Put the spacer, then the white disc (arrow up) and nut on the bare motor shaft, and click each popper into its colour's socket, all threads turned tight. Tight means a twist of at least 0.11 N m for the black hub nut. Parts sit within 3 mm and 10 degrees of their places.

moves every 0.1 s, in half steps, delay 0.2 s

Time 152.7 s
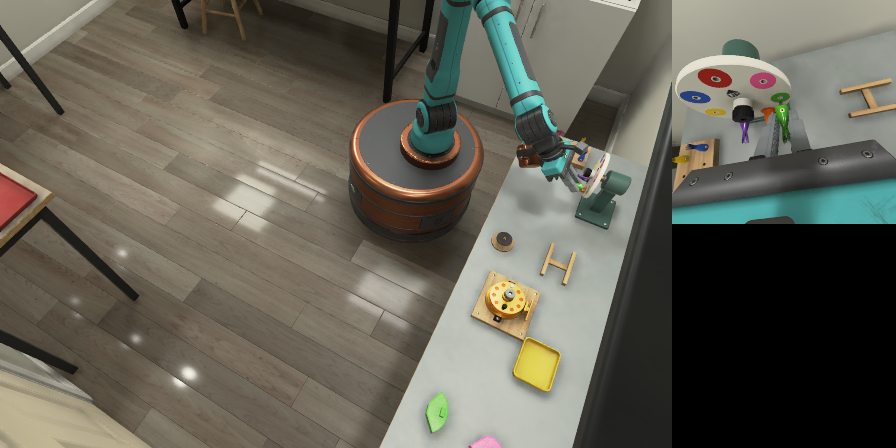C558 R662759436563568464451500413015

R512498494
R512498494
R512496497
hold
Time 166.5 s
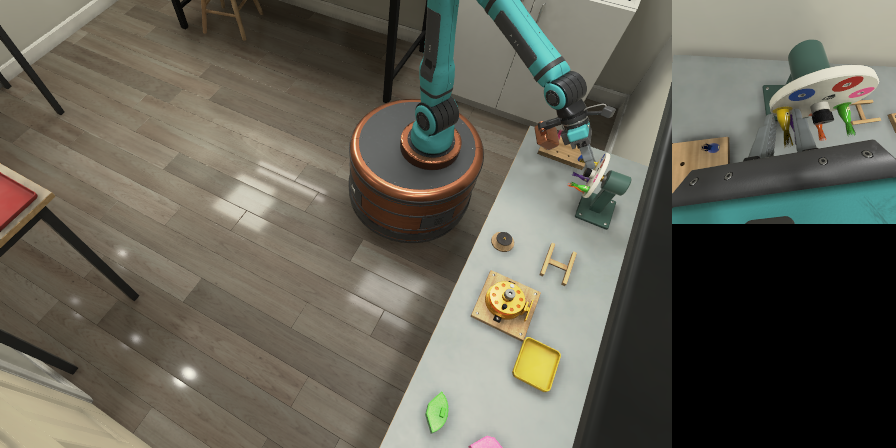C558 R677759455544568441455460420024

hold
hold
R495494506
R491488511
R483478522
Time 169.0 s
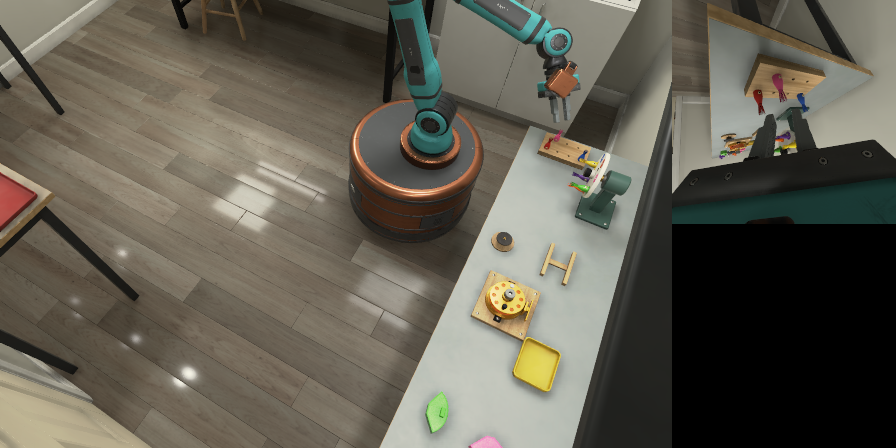C558 R672767506519569430597496522024

R500506500
hold
hold
hold
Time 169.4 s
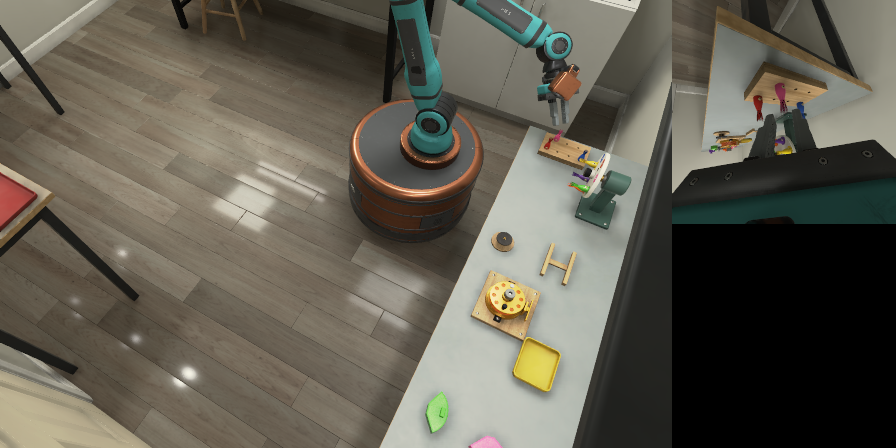C558 R673769506518569430597500525024

R500506497
R501516493
R502532484
R503544480
R505550478
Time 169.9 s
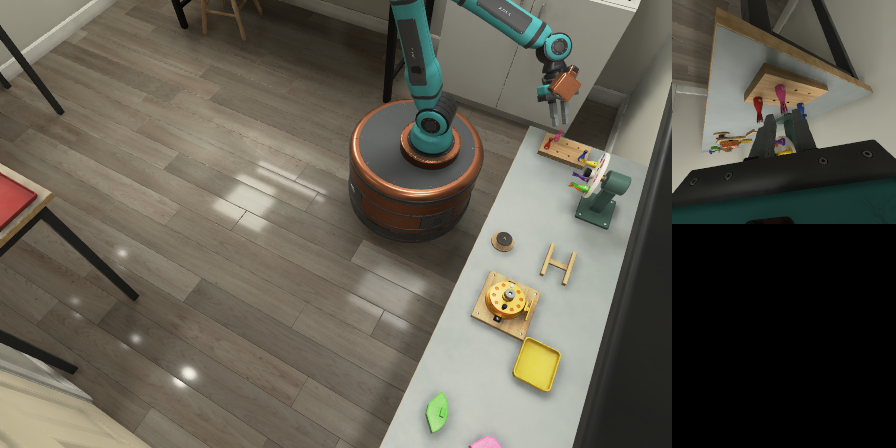C558 R673771505518569430597500525024

R505546481
R504536485
R502522491
R500510497
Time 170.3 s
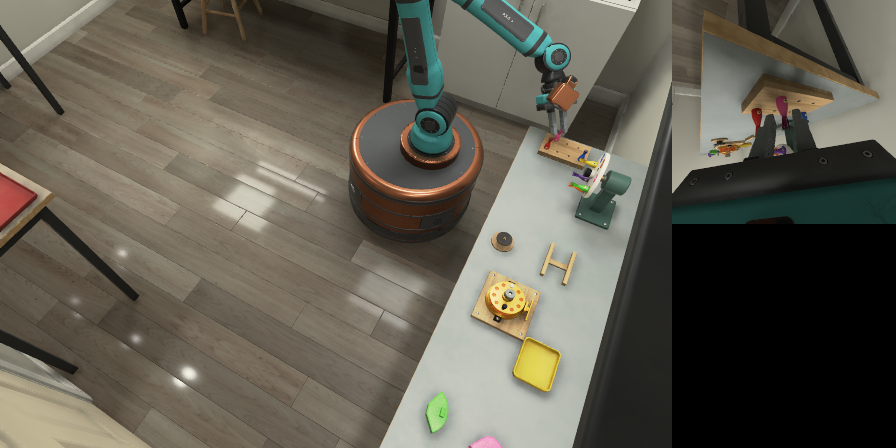C558 R674779501518569430597500525024

hold
hold
R499498502500500500476
hold
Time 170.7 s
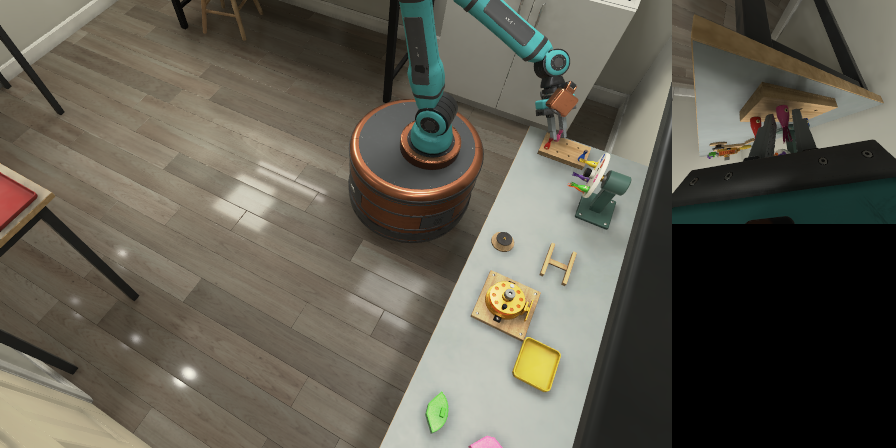C558 R674780501518569430597500525024

hold
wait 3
R497496500
R497492500
R498484499
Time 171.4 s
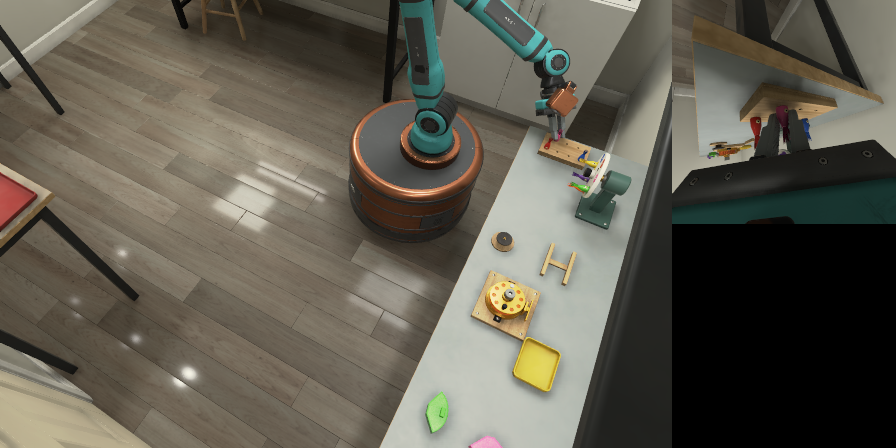C558 R674780501518569430597500525014

R498476499501502498500
R497462495503508490500
R494448488508516481500
R486432473516532461500
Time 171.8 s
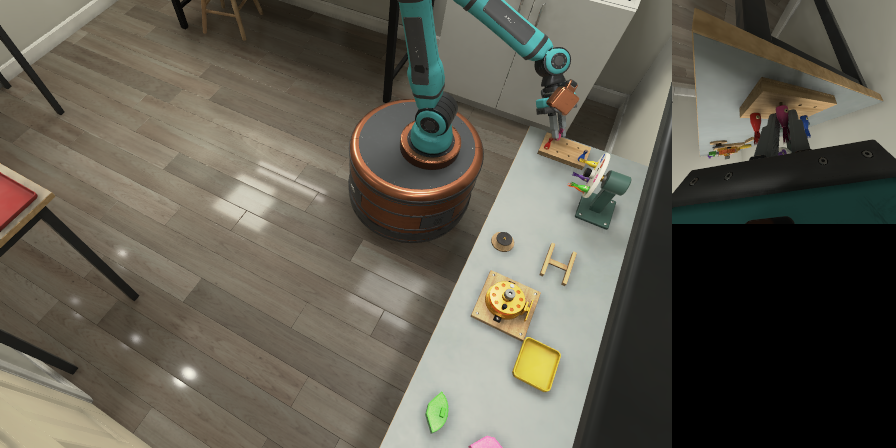C558 R674777500518570431597497523014

R479420455524546445500
R470418435533564429500
R465420416539576419500
R460430399544586412500
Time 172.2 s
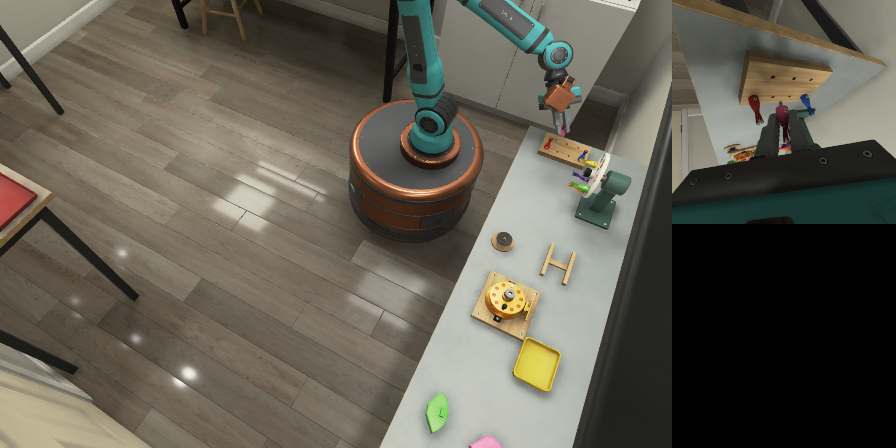C558 R671767495522572434596473502014

R457438387545590408500
R456446378545590408500
R456452373544590407500
R458458367544590407500
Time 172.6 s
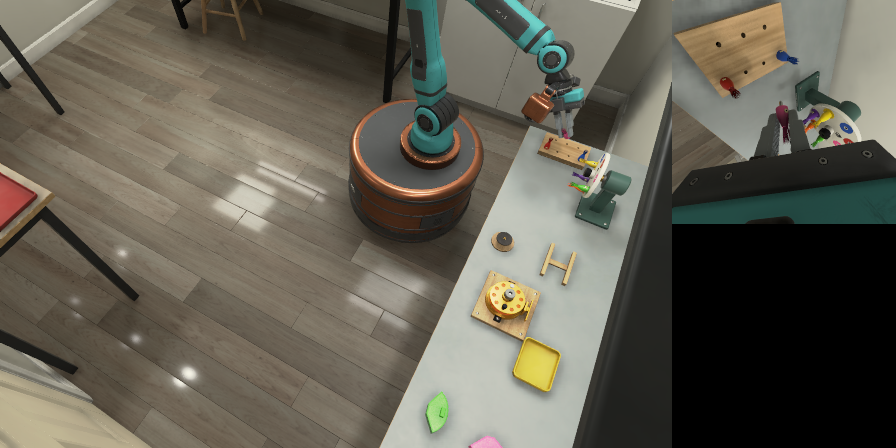C558 R665757479529575441562438452014

R463464363542588406500
R472468365538582410500
R481472370536574416500
R493478387529558431500
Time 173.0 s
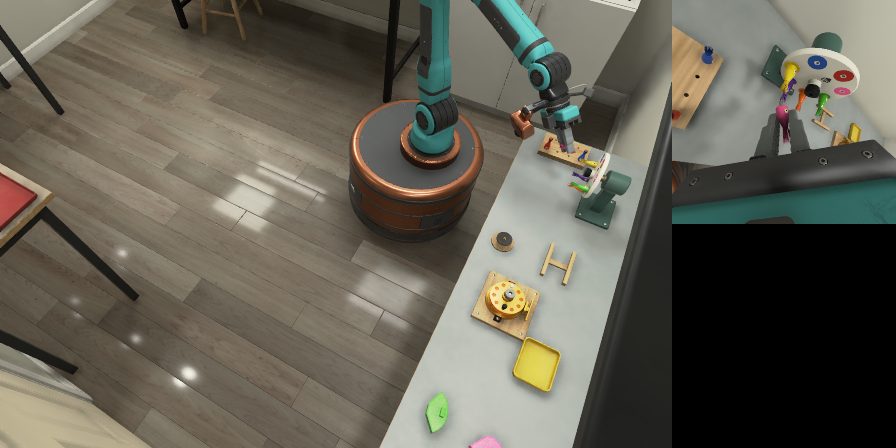C558 R659751455539571442491440421014

R504482406522544446500
R514488432513528464500
R519492454507516478500
R518494474
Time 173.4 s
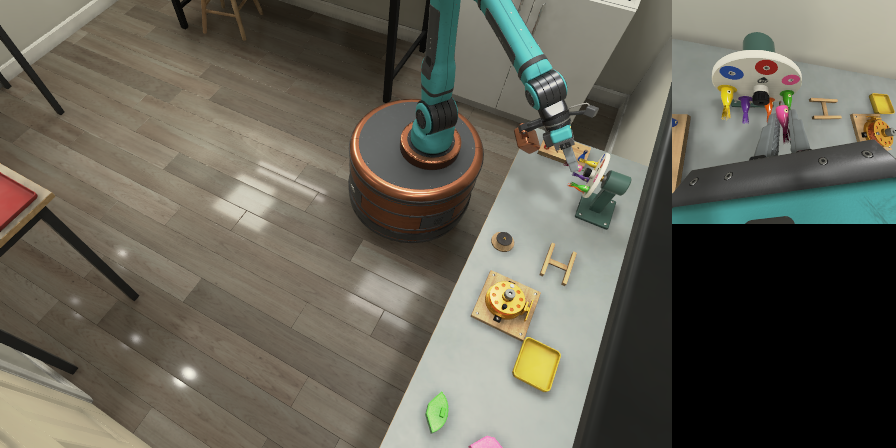C558 R660749441545566440456458421014

R514496486501502496500
hold
R503498500
R502498501
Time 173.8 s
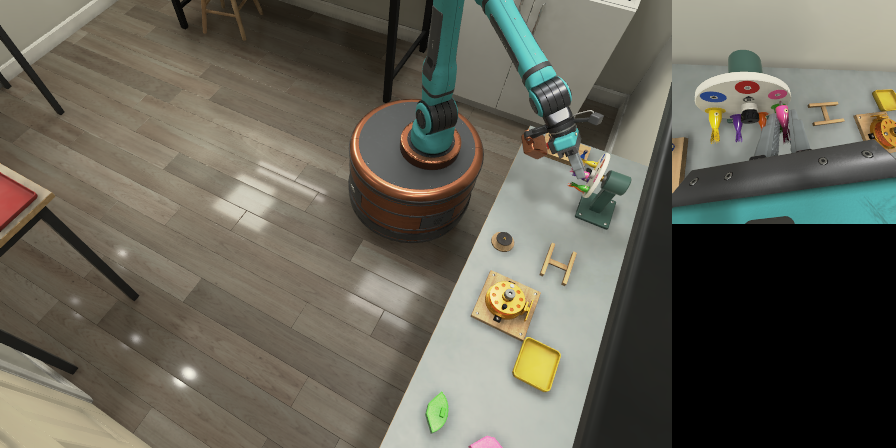C558 R662748438546565440453460421014

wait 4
R499498504
hold
hold
R500496503
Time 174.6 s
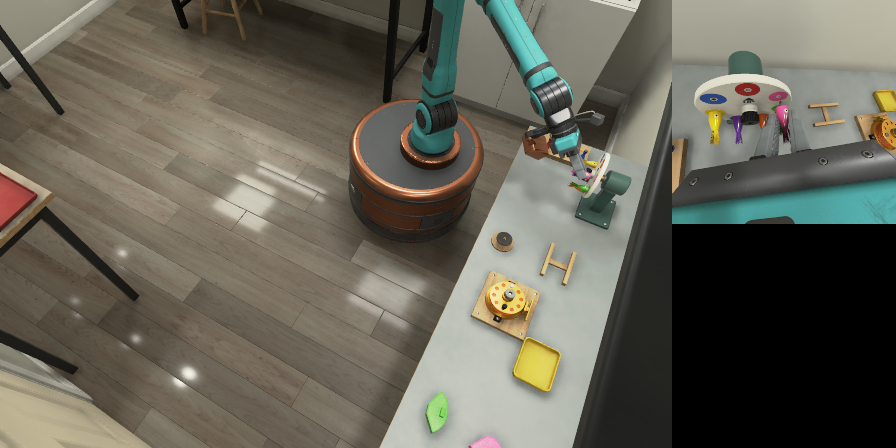C558 R662748438546565440454460421014

R503496502
R507496501
R511496499500498500500
R514496496
R516496492
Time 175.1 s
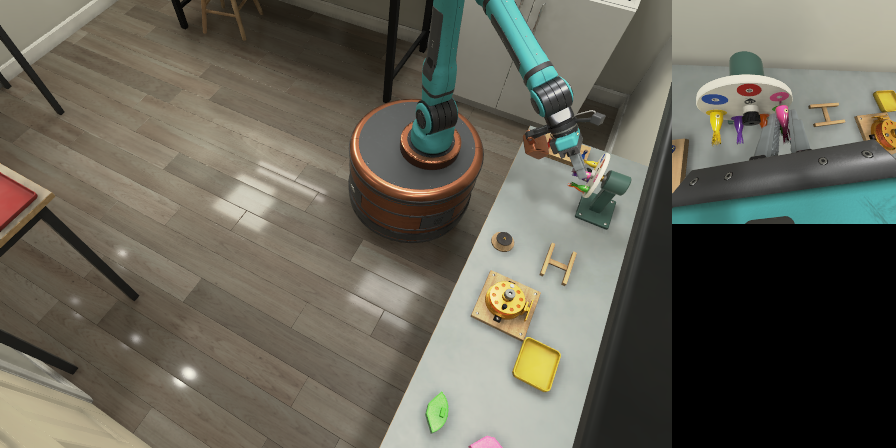C558 R663748438546565440454460421014

R515496494
R514496496
hold
hold
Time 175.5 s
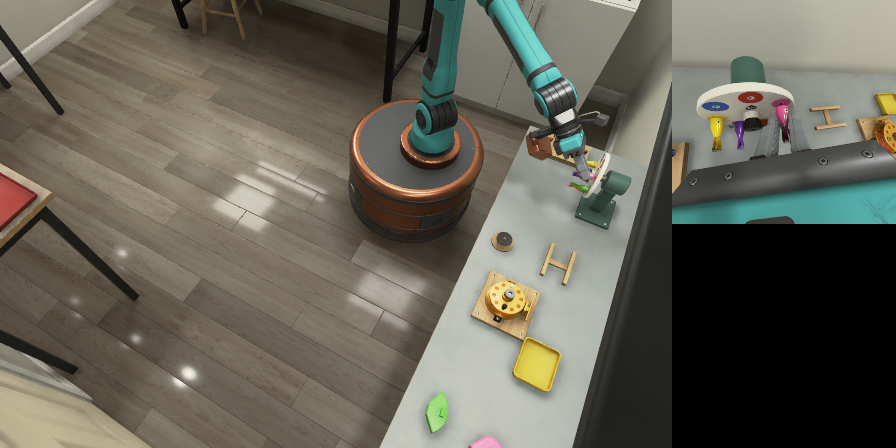C558 R665748436546565440454460421014

hold
R515496494
R526496487
R528496487
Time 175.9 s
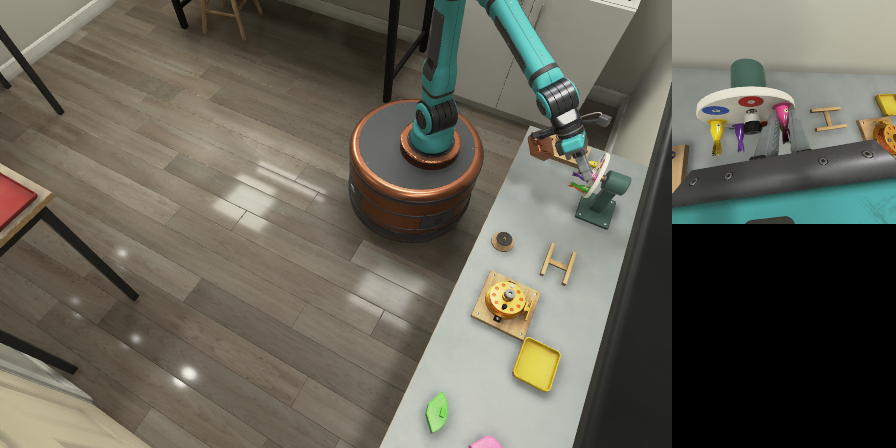C558 R666748436546566440454460421014

hold
hold
hold
hold
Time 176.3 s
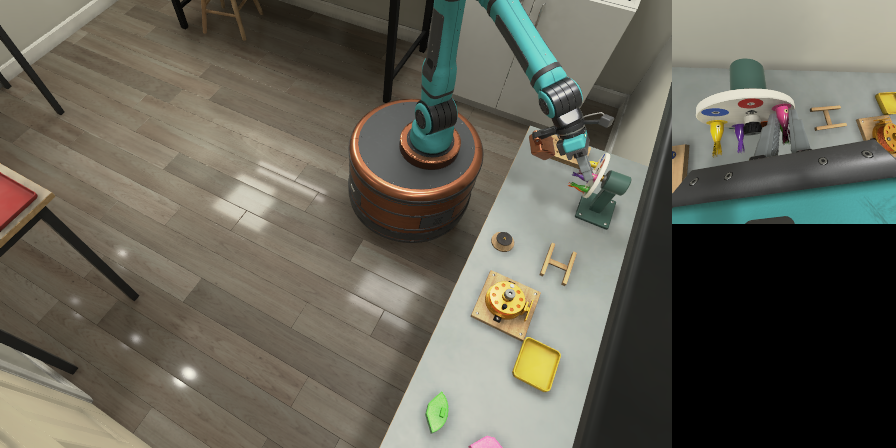C558 R666748436544567441454460421015

hold
hold
R511498496
R502498501497498495510
R500498503497498495509
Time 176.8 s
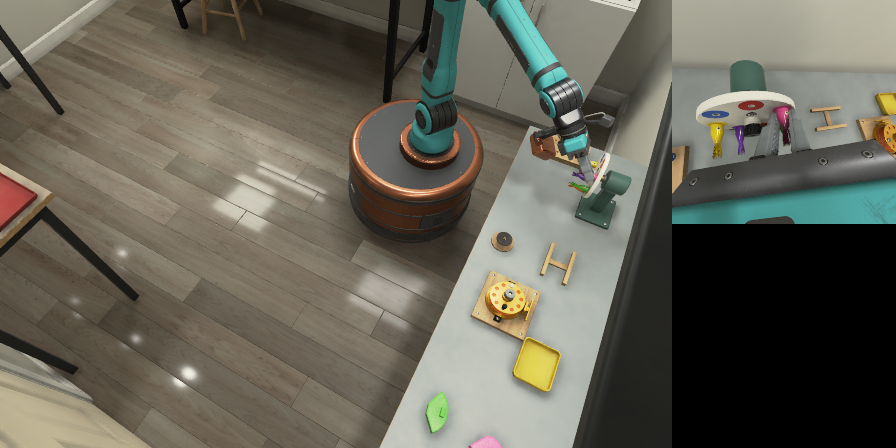C558 R666748436544567440454460421015

hold
hold
hold
hold
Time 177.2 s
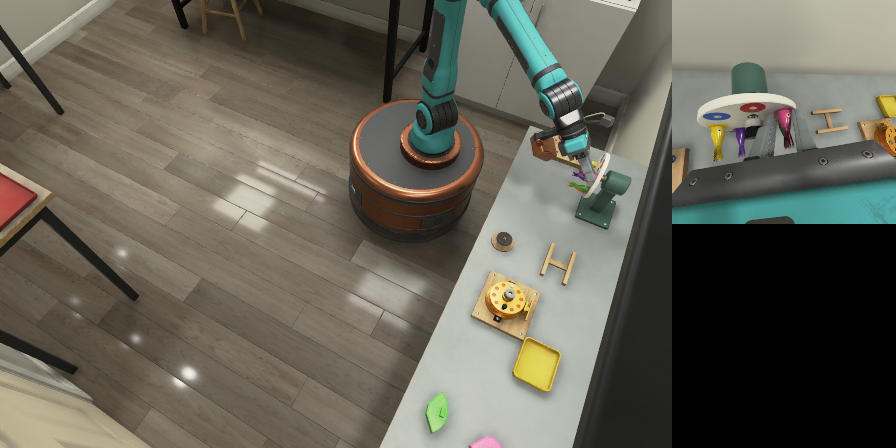C558 R667748436546565440454460421024

hold
hold
hold
R495494506
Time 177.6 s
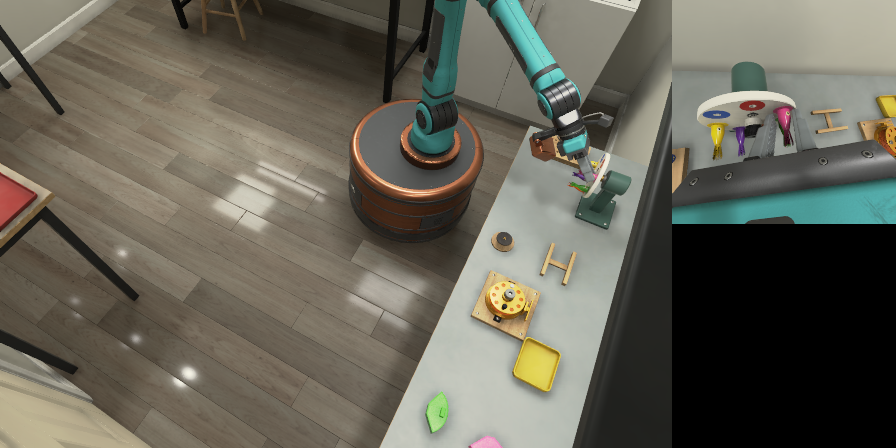C558 R667748436547565440454460421024

R490488513
R483478522499500502500
R474470533498498503500
R470464550493490512500
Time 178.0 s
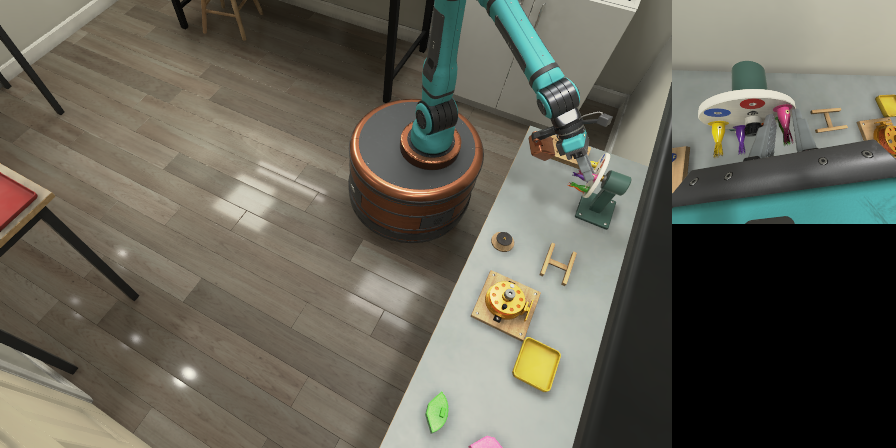C558 R665747438546565440454459421024

R469464568486480524500
R480470586475464544500
R494484600467450563500
R515502609459436580500
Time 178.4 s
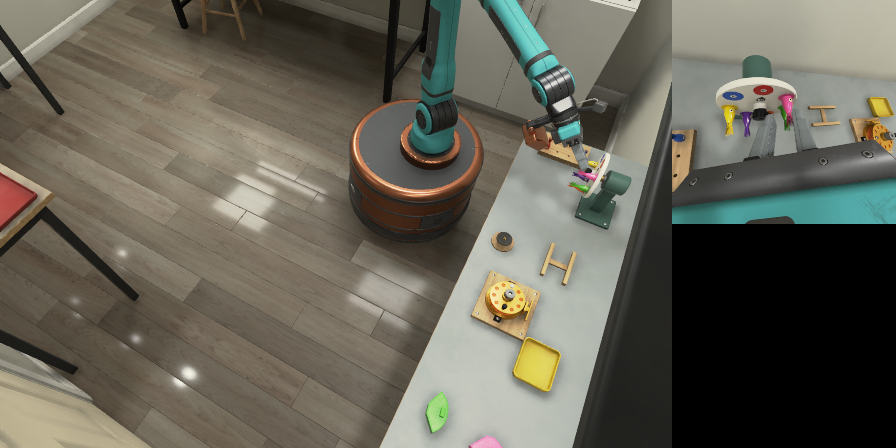C558 R661742448544566440470448420024

R531520612458426592500
R545532607457420596500
R553544601457416599500
R559552593457414599500
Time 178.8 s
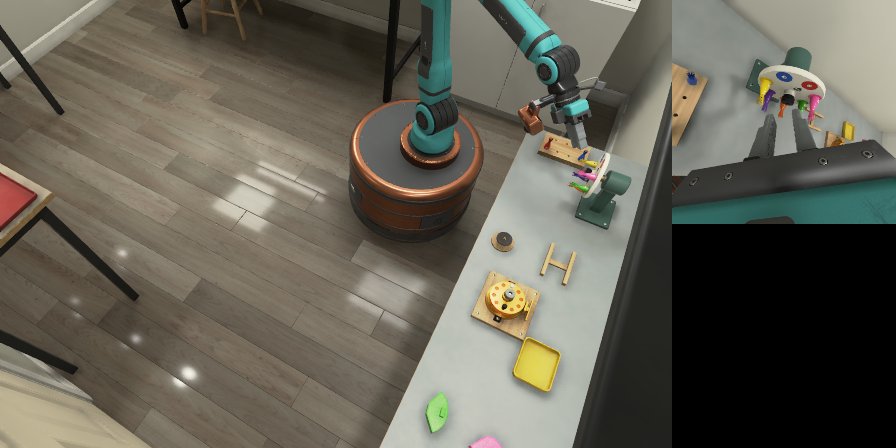C558 R666745465534572440530431434024

R561556587455414598500
R563562578455416598500
R564564571455418595500
R559568557459424590500
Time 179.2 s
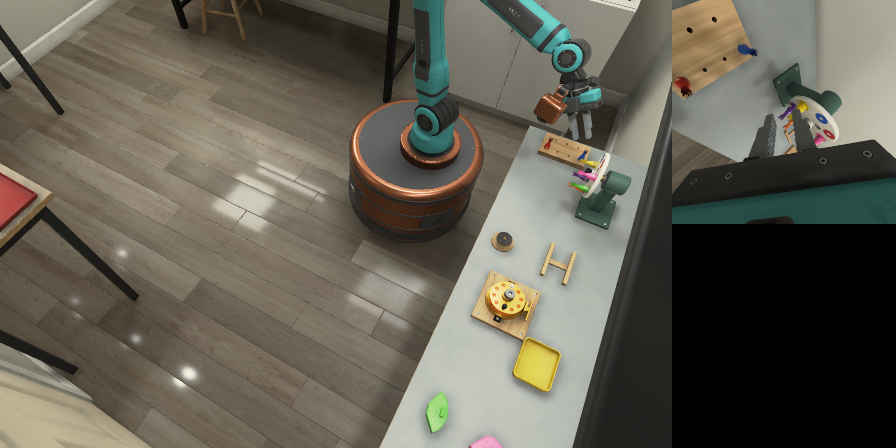C558 R675753476524573436580448470024

R555568544465434579500
R542564528473450563500
R530554514481466543500
R516540505490480525500
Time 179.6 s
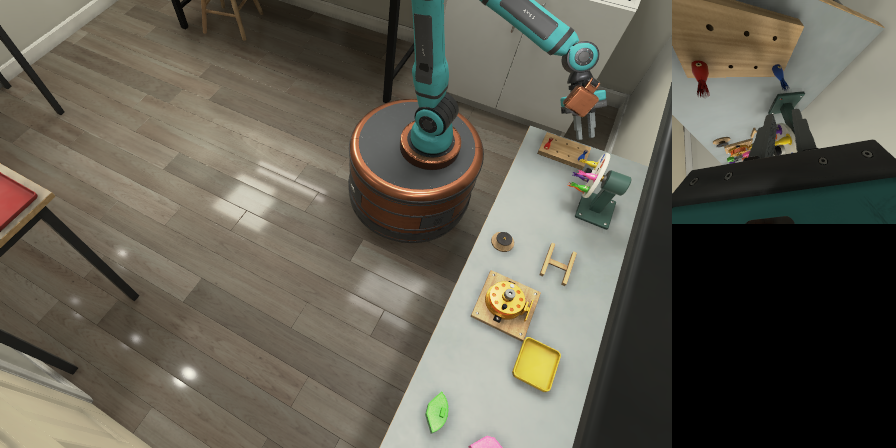C558 R684763484516569429599489512024

R508526499
hold
hold
hold
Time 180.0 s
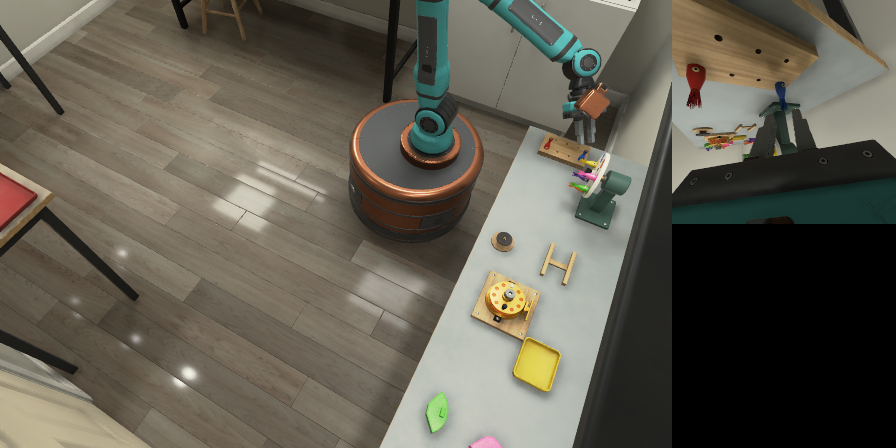C558 R686769484515568428598500520024

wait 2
R500506497
R501516493
R502532484
R505544478
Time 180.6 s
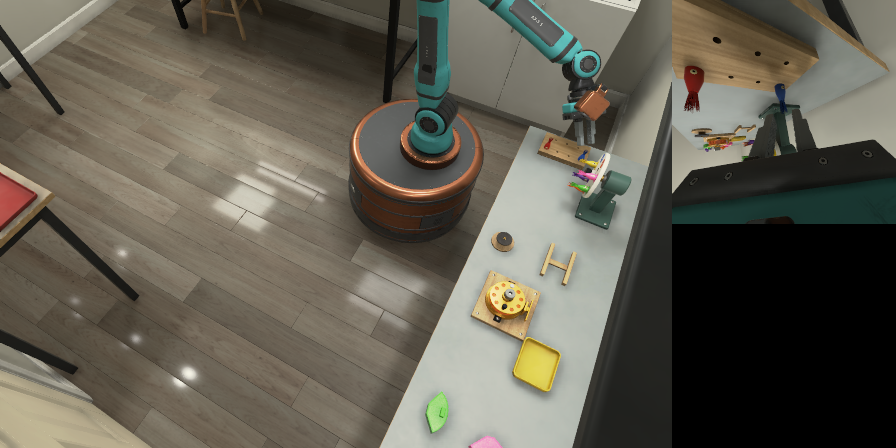C558 R686770484515568428598500520024

R504548475
R505546478
R501536486
R501522493
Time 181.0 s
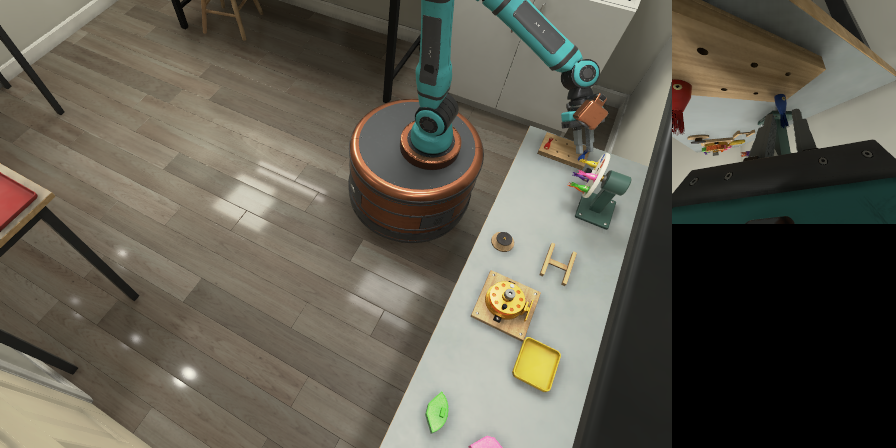C558 R687777480515568428598500520024

R498510499
hold
hold
R500498500501500498476
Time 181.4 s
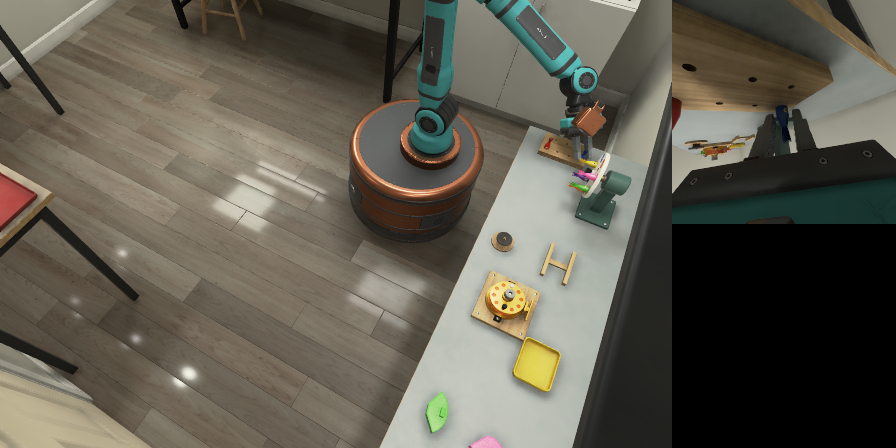C558 R687780479515568428598500520024

hold
hold
hold
hold
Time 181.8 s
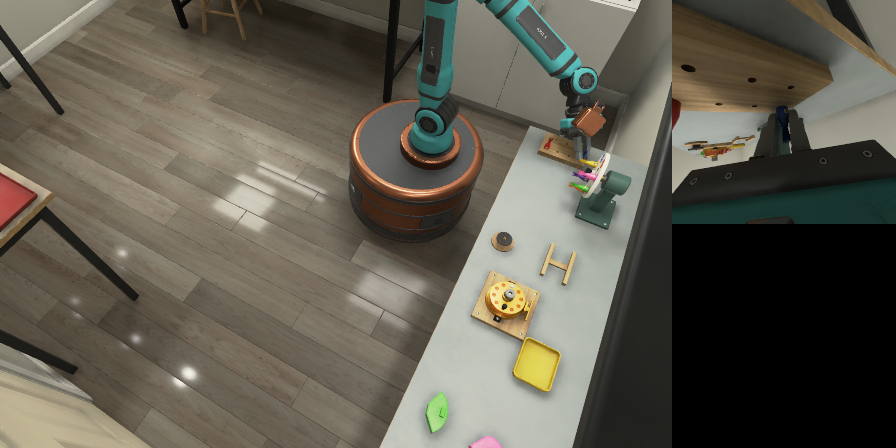C558 R688780479515568428598500520015

hold
R499496502
R497492500
R497486500
R497480500498502499500
R496470499502508491500
R491462495507516482500
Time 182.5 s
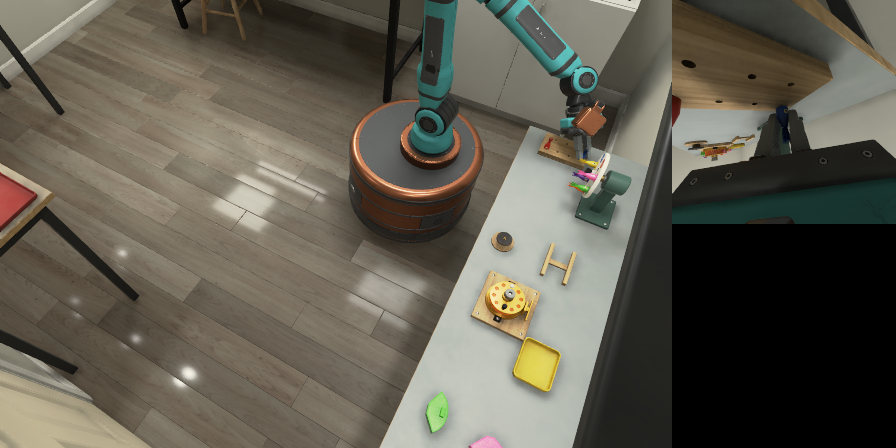C558 R687779479515568428598499520015

R483452489515528466500
R477448484523542449500
R469444478529558431500
R466446473535568421500
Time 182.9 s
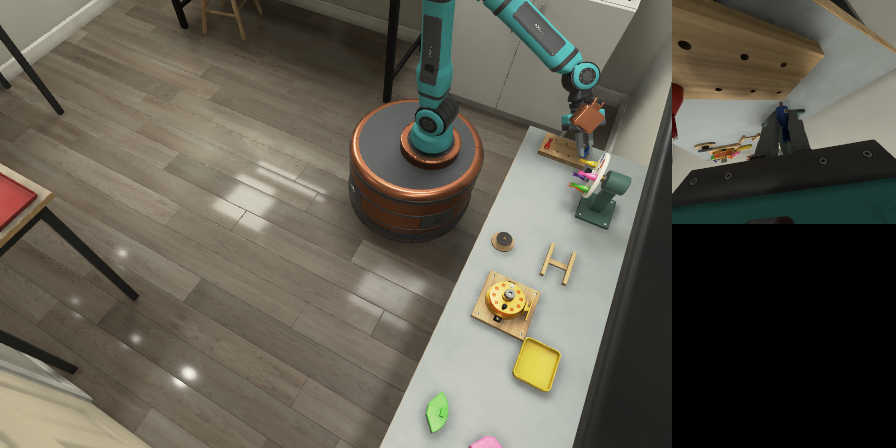C558 R685772477517570431598480504015

R461446469537574415500
R461446466540578414500
R459448465541578413500
R460448460541580413500
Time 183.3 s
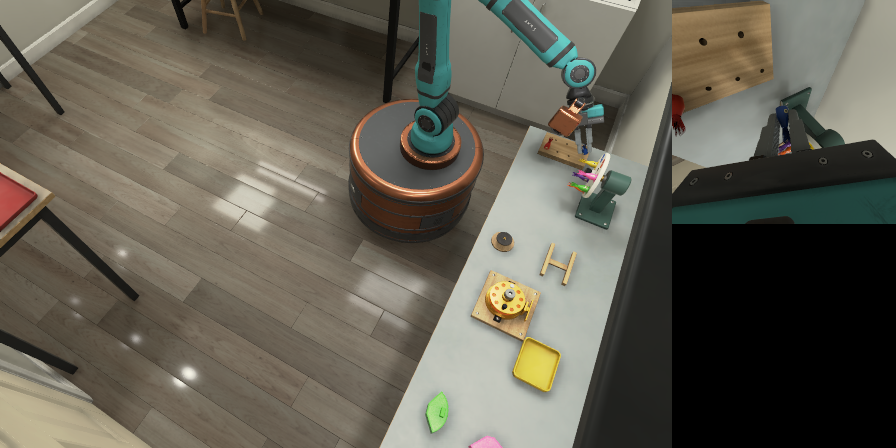C558 R680765473523574437578447467015

R460448458540580412500
R461450456540580412500
R463450453539578413500
R469450452539574416500
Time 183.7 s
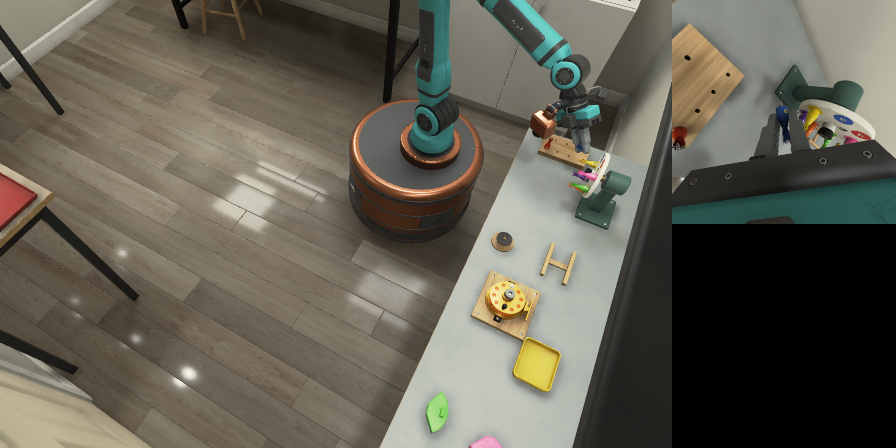C558 R674758467533574441524433430015

R477454451534564425500
R488460454530552437500
R498472460521536455500
R507480469512524472500
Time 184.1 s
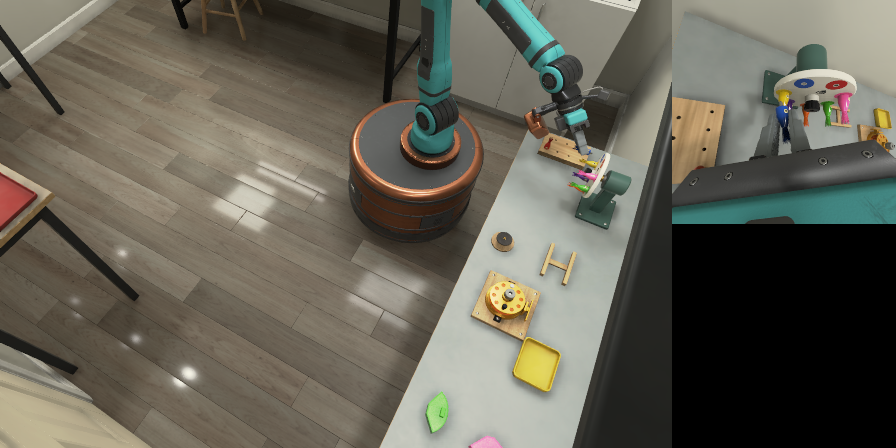C558 R670751459542569441469450419015

R509490482
R509492489
R505496497500502497500
hold
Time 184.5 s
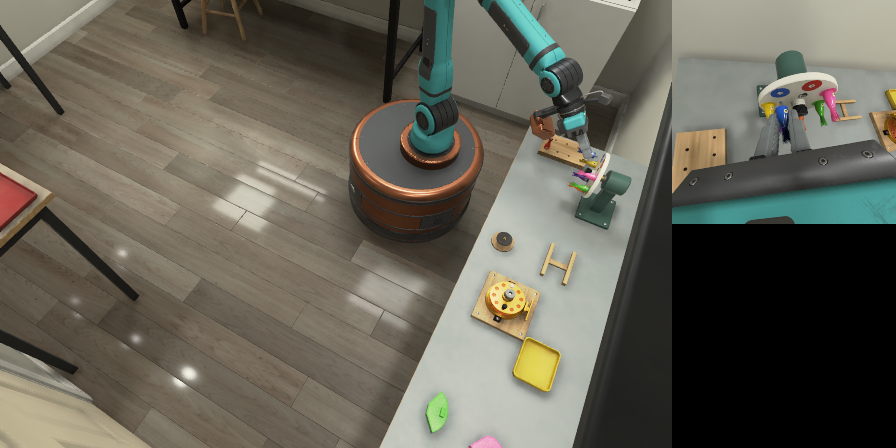C558 R672748455544567440455459421015

hold
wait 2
R502496501
R503496500
R507496498500500497500
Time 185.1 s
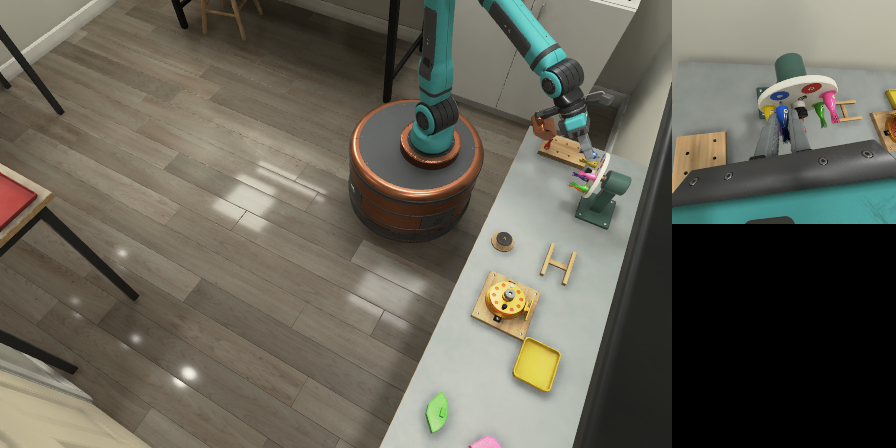C558 R672748455544567440455459421015

R509496495
R513496493
R515496491
R515496491
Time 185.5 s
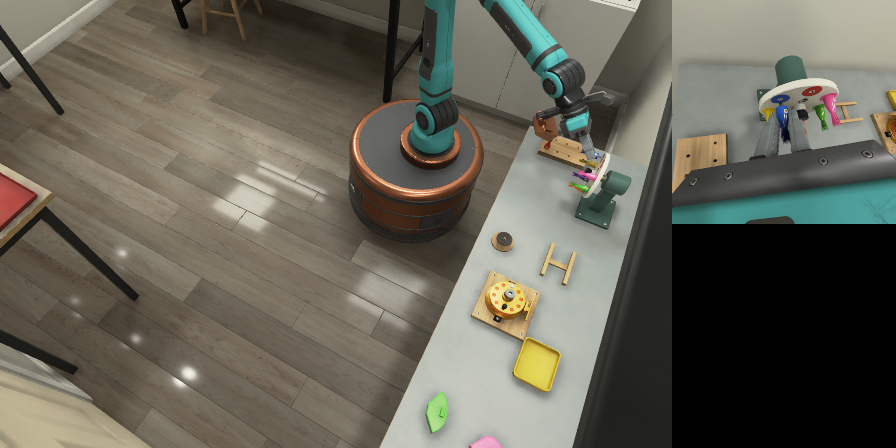C558 R673748454545566440454459421015

R513496493
hold
hold
hold
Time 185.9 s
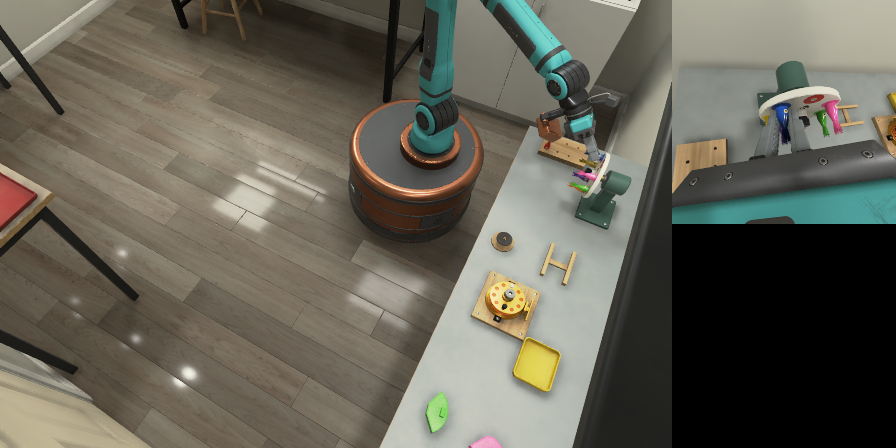C558 R675748453545567440454459421015

R515496491
R527496486
R528496484
hold
R525496484
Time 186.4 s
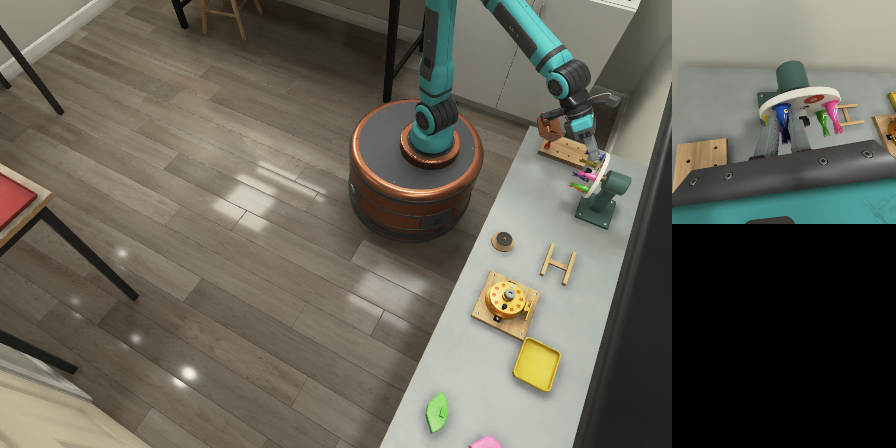C558 R676748453543568441454460421015

hold
hold
hold
hold
